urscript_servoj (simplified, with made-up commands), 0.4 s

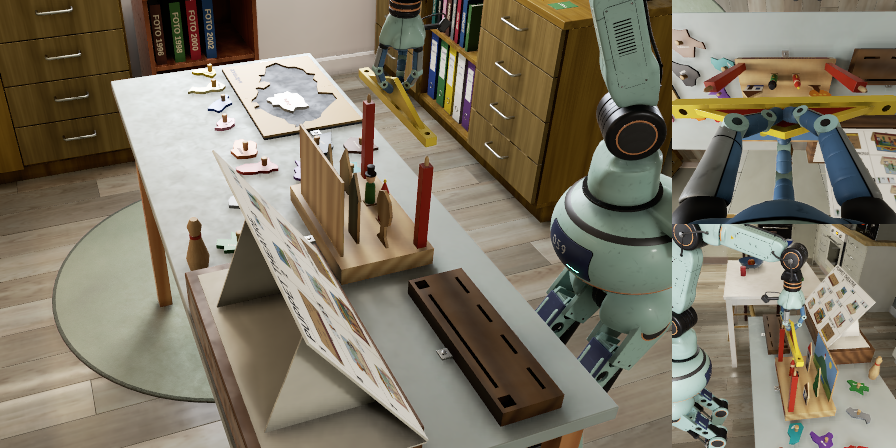R joints 25 7 88 3 78 -85, 416 -184 1196, 1 -1 -100, 50 87 0, 7, tips 0 -9 145, 6 2 146, -17 10 147. Torso joints 278. Base. Camera 1045 1132 1878, -29 -76 -58, -94 35 1
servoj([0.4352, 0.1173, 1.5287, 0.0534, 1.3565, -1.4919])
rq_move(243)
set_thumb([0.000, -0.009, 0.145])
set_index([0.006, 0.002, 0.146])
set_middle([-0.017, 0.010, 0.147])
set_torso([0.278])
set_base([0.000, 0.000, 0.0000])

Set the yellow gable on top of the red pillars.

servoj([0.4332, 0.1158, 1.5566, 0.0517, 1.3241, -1.4915])
rq_move(255)
set_thumb([0.000, -0.003, 0.143])
set_index([-0.002, -0.001, 0.142])
set_middle([-0.007, 0.004, 0.142])
set_base([0.000, 0.000, 0.0001])
